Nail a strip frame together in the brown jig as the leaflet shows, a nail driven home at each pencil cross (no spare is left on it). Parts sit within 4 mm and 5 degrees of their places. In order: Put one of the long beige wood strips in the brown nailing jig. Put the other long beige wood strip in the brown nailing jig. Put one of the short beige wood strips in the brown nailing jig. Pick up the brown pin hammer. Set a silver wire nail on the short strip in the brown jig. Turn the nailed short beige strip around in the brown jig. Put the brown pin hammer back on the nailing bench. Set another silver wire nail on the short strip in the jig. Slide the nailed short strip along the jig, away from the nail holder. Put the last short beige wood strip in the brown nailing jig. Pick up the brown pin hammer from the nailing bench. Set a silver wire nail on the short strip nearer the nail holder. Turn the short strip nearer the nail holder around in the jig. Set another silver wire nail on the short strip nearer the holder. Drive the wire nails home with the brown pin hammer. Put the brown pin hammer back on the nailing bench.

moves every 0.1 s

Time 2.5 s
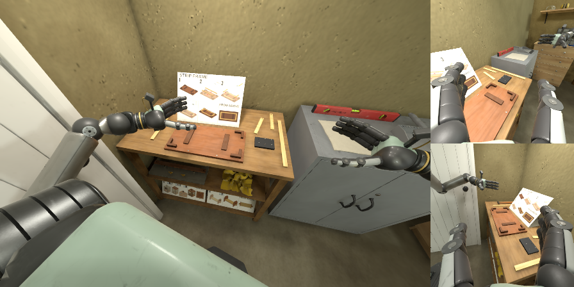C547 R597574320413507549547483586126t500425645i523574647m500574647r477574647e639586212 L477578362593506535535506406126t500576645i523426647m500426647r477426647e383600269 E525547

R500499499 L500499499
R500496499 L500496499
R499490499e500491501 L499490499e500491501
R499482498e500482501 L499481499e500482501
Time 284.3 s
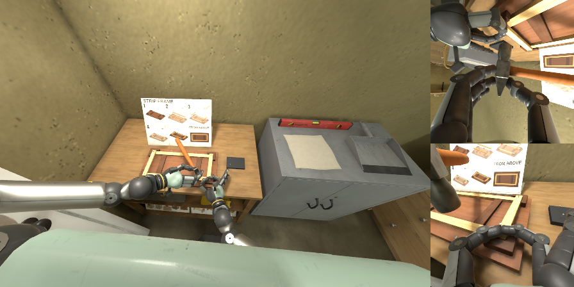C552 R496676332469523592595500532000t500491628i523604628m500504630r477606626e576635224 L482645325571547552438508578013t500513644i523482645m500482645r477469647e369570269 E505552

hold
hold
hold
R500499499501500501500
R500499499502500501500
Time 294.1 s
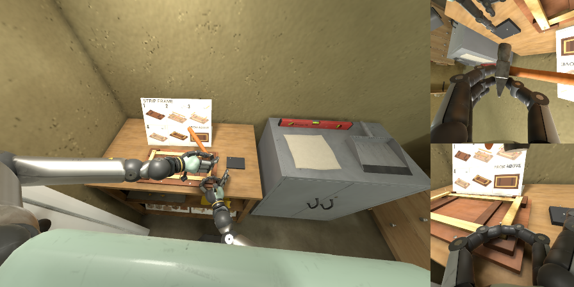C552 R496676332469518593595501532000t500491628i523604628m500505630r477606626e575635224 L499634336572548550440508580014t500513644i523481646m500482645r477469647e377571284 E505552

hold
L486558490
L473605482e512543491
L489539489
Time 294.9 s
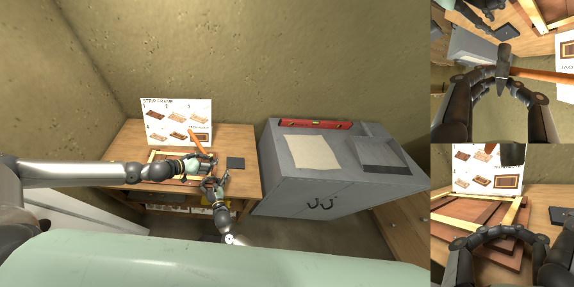C552 R496676332469518593595501532000t500491628i523604628m500505630r477606626e575635224 L498637335572548550440508579014t500513644i523481646m500482645r477469647e377573283 E505552

hold
hold
hold
hold
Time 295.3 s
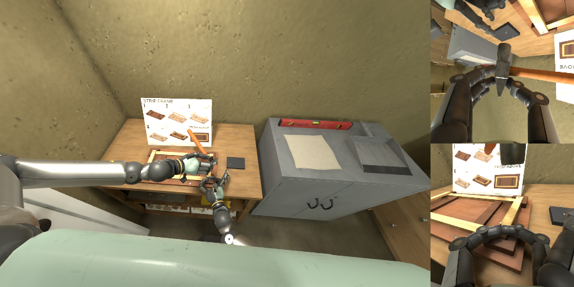C552 R496676332469518593595501532000t500491628i523604628m500505630r477606626e576635224 L498637335572548550440508579014t500513644i523481646m500482645r477469647e377572283 E505552

Rt500500501i500499501m500503500r500497503
Rt500496500m500507500
Rt500493501m500510500
Rt500492500m500509500
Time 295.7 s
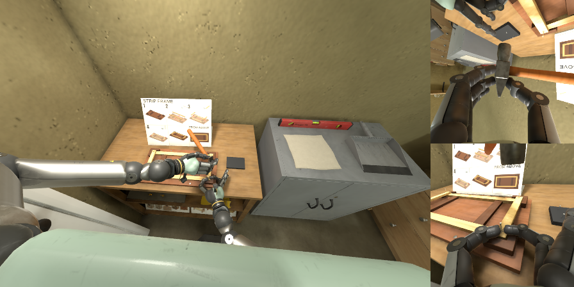C552 R496676332469518593595501532007t500487629i523603629m500512630r477603628e575635224 L498637335572548550440508579014t500513644i523481646m500482645r477469647e377572283 E505552

hold
hold
hold
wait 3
R502499494
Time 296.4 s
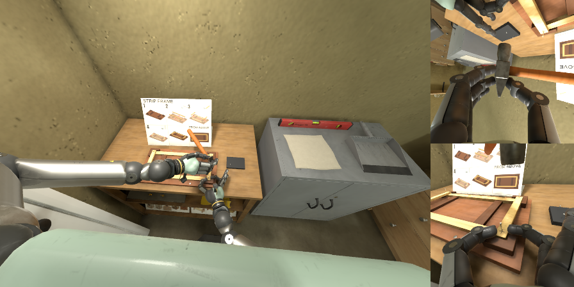C552 R496676332469518593595501532015t500482629i523603629m500516630r477603629e575635224 L498637335572548550440508579014t500513644i523481646m500482645r477469647e377572283 E505552

R504498489
R505498486
R506497484e509498494
R507493481
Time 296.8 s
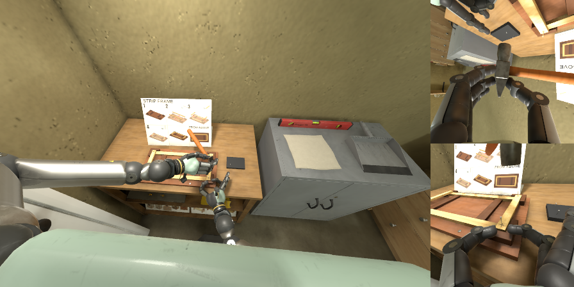C552 R498676327469518593595501532016t500482629i523603629m500516630r477603629e578634221 L498637335572547550440508579014t500513644i523481646m500482645r477469647e377573283 E505552

R508489478
R507489478
R506491482
R504495489
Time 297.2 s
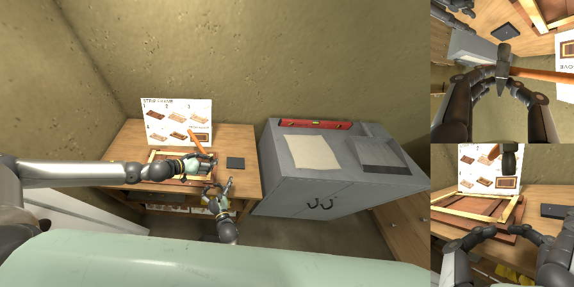C552 R500672319469518593595501532016t500482629i523603629m500516630r477603629e583632215 L498637335572547550440508579014t500513644i523481646m500482645r477469647e377573283 E505552

hold
hold
hold
R512495499499497499500
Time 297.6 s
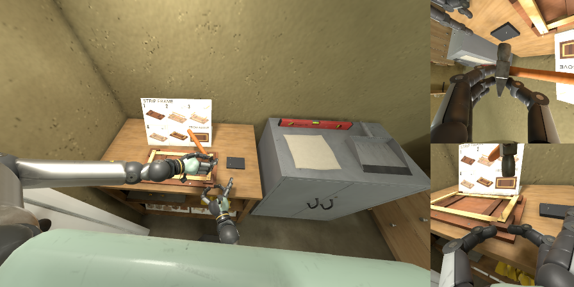C552 R501671318469518593595501532016t500482629i523603629m500516630r477603629e584632214 L498637335572548550440508579014t500513644i523481646m500482645r477469647e377573283 E505552

R524490498497493497500
R533486498495490495500
R537484497494489494500e559476511
R537483497494489493500e559470514
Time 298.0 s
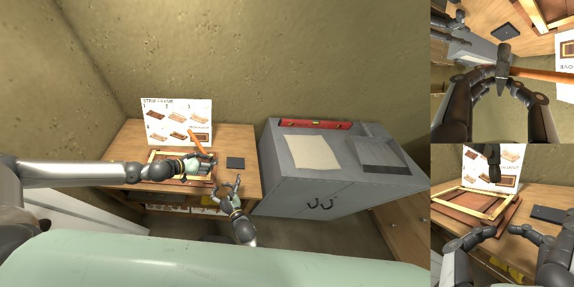C552 R512666317459527587590497543016t500482629i523603629m500516630r477603629e604625217 L498637335572548550440508579014t500513644i523481646m500482645r477469647e377573283 E505552

R536484497494489493500
R530486498496491495500
R522490498497493497500
R511494498498496498500
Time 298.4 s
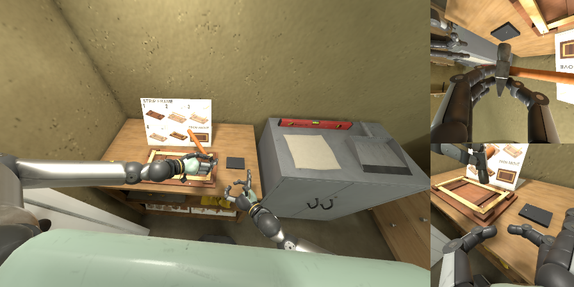C552 R525661316450536579583493556016t500482629i523603629m500516630r477603629e623612221 L498637335572548550440508579014t500513644i523481646m500482645r477469647e377573283 E505552

R504498499
hold
hold
hold
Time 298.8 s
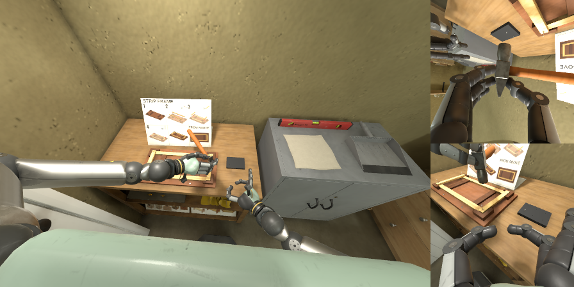C552 R526661316450537578582493557016t500482629i523603629m500516630r477603629e624611222 L498637335572548550440508579014t500513644i523481646m500482645r477469647e377573283 E505552

hold
L505493502501501501500
L508489504501502501500
L506491503
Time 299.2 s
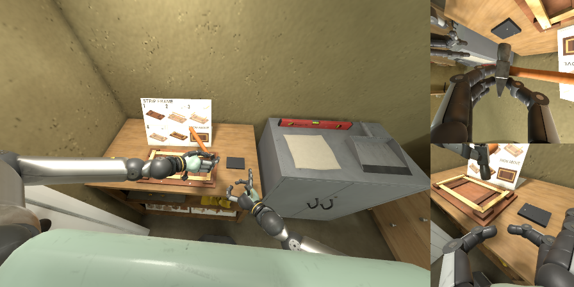C552 R526661316450537578582493557016t500482629i523603629m500516630r477603629e624611222 L500635337573548549441507581014t500513644i523481646m500482645r477469647e377572285 E505552

L502496500
hold
hold
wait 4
L500499498
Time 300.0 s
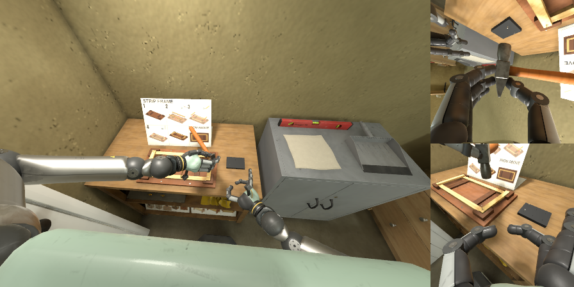C552 R526661316450537578582493557016t500482629i523603629m500516630r477603629e624611222 L500634337573548549441507581014t500513644i523481646m500482645r477469647e378572285 E505552

hold
hold
hold
L481558488e503521493
L465610478e508541487
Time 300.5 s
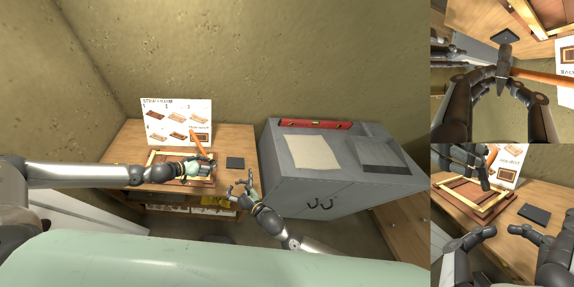C552 R526661316450537578582493557016t500482629i523603629m500516630r477603629e624611222 L495651334572549549441507581014t500513644i523482646m500482645r477469647e378574284 E505552

L482549487
L518436510
L517451509
L488545491e505517497
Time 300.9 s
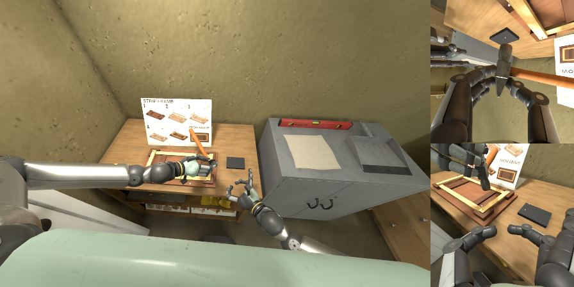C552 R526661316450537578582493556016t500482629i523603629m500516630r477603629e624611222 L496647335573548549441507581014t500513644i523482646m500482645r477469647e377575284 E505552

L479570483i500512495
L506474502
L519435509i500514495
L503497501e501499502
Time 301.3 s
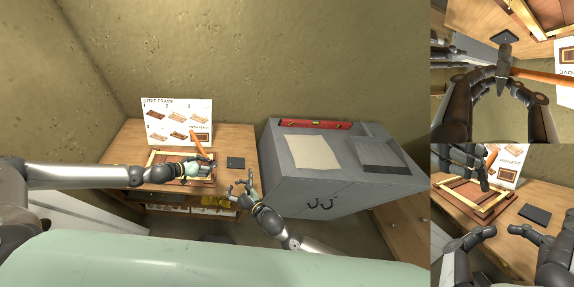C552 R526660316450537578582493556016t500482629i523603629m500516630r477603629e625611222 L498642336573547550441507581014t500513644i523482645m500482645r477469647e378575284 E505552

L477577483e508528493
L492521492e502507498
L519431509e495471510
L513465507e498487506
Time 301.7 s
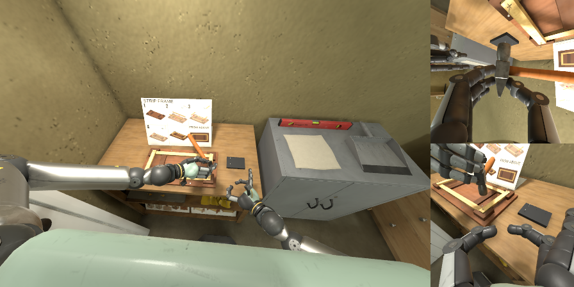C552 R526661316450537578582493557016t500482629i523603629m500516630r477603629e625611222 L499641336573546550441507581014t500513644i523481646m500482645r477469647e379575284 E505552

L482562487e507526493
L482555486i500512495
L513452506
L519442509i500514495
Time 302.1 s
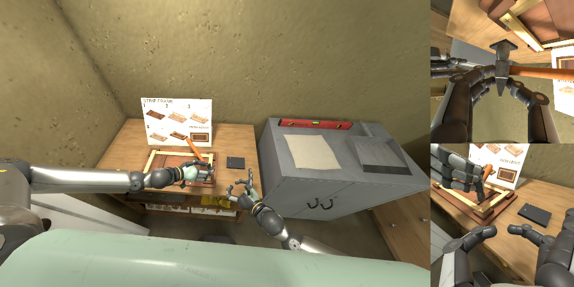C552 R526660316450537578582493557016t500482629i523603629m500516630r477603629e625611222 L498644336573546550441507581013t500513644i523481645m500482645r477469647e379577283 E505552

L495521496e503508499
L477573484e507527492
L498498497e499499499
L519432509e494470510
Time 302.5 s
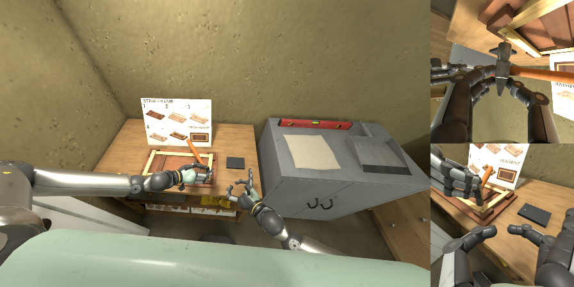C552 R526661316450537578582493557016t500482629i523603629m500516630r477603629e625611222 L496650334573548549441507580013t500513644i523481645m500482645r477469647e379579283 E505552

L509480504e500494504
L479572485e508529492
L486541488
L517437509
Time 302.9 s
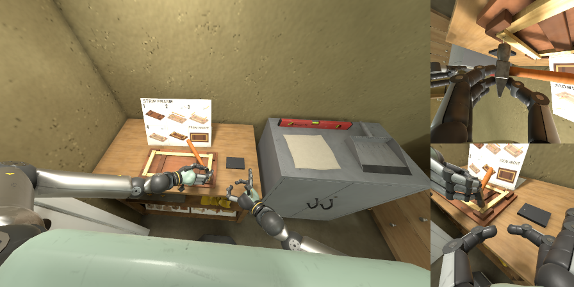C552 R526661316450537578582493557016t500482629i523603629m500516630r477603629e625611222 L494655333573548549441507580014t500513644i523481645m500482645r477469647e379580282 E505552

L516452508
L488543491e505516497
L479567484
L506472502
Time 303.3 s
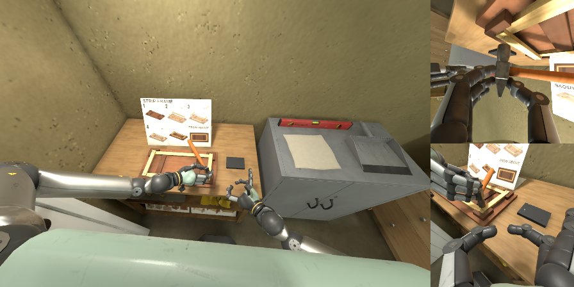C552 R526661316450537578582493557016t500482629i523603629m500516630r477603629e624611222 L493658333573547549441507580014t500513644i523482645m500482645r477469647e379581283 E505552

L519435509
L503498501e502500503
L478576484
L493518494
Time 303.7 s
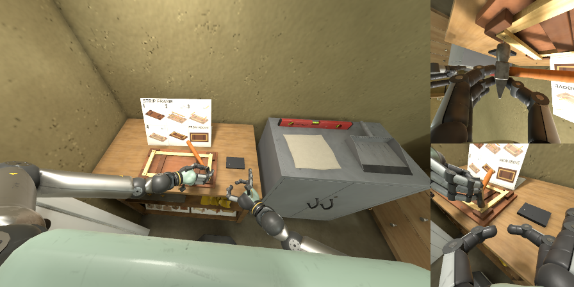C552 R526661316450537578582493557016t500482629i523603629m500516630r477603629e624611222 L493658333574546550441507581014t500513644i523481645m500482645r477469647e379581283 E505552

L518431509e494469510
L513465507
L483562488
L482555486i500512495
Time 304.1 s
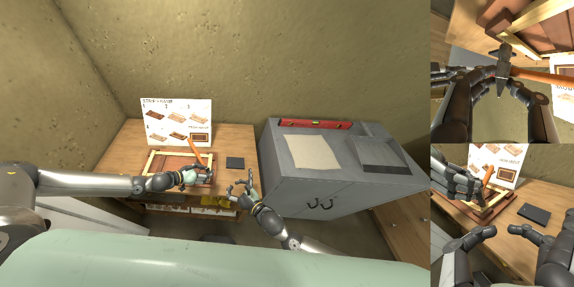C552 R526661316450537578582493557016t500482629i523603629m500516630r477603629e624611222 L493658334573546550441507580014t500513644i523481645m500482645r477469647e379580283 E505552

L512450506i500513495e496479507
L518442508e497474512
L496519497e503509499
L478574484e507531490
